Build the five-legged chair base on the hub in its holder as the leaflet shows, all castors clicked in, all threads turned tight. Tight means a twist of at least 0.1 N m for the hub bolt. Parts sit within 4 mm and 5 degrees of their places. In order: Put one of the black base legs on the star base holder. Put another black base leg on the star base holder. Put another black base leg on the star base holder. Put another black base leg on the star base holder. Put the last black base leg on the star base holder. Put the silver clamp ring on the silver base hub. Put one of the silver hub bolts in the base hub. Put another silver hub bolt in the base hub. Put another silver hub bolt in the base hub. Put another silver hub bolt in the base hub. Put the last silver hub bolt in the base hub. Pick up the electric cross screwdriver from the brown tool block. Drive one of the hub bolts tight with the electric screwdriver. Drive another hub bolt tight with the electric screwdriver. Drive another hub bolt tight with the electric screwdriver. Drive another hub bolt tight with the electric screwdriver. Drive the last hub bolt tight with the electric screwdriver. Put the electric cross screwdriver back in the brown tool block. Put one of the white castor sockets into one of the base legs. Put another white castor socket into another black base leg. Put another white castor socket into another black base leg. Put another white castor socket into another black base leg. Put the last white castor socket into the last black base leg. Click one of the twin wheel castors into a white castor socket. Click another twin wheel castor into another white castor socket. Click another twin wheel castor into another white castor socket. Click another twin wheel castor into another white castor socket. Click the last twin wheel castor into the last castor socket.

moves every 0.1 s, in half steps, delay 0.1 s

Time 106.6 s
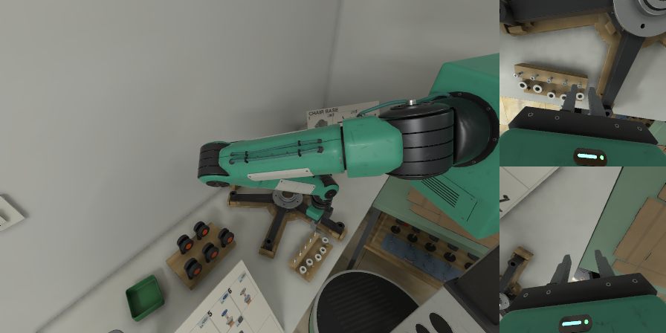C540 R648674460500600500598500483047e734583457 L553692383500600501566500575023e476592359

hold
hold
hold
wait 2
L501498498
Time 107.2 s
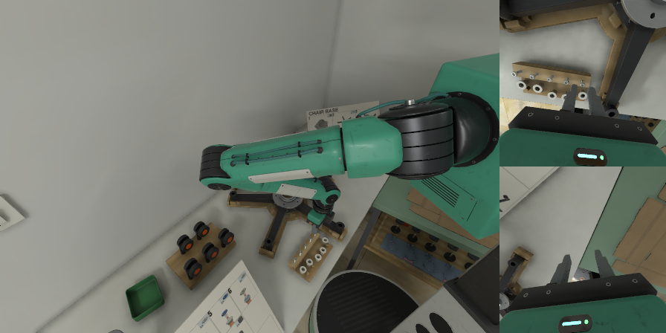C540 R648674460500600500598500483047e734583457 L554695382500600501567500574023e477594359

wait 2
L501516498
L501532498
L501532498e506512511
L500520500
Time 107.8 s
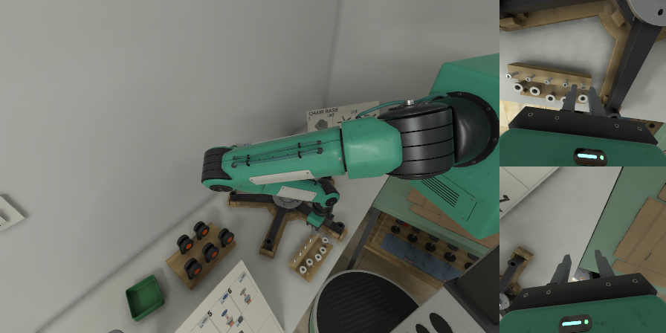C540 R648674460500600500598500483047e734583457 L554699382500600501567500574023e477595360

L500508500
hold
hold
L501500498500500500477
hold
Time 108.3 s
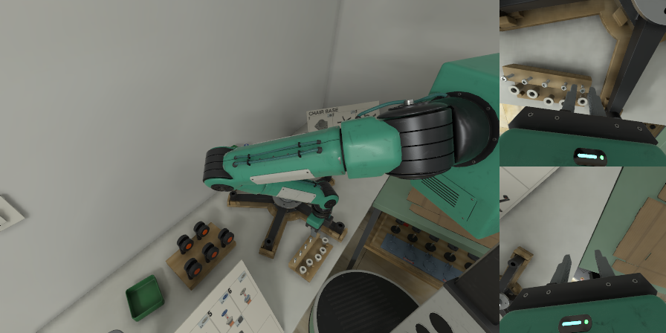C540 R648674460500600500598500483047e734583457 L554701382500600501567500574023e478596361

hold
L501498498
hold
hold
L501478498
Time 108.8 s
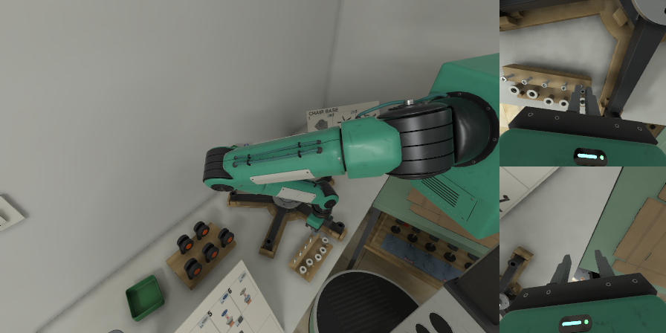C540 R648674460500600500598500483047e734583457 L554701382500600500567500574009e478596361

L499456502
L492442525
L485440552e488454514
L477454579e494454530
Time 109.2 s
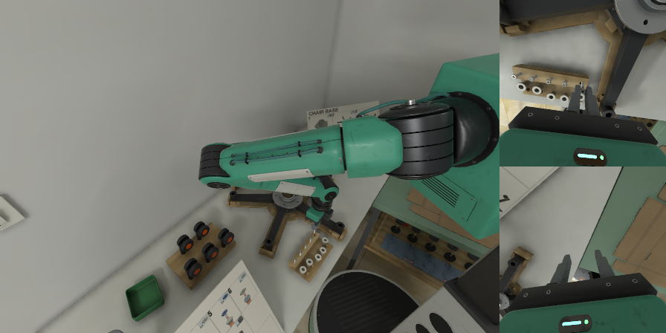C540 R648674460500600500598500483047e734583457 L553692385500600501567500574009e476592360

L472470596e499460539
L469482604e505470541
L470484602e508476540
L473490588e509482536
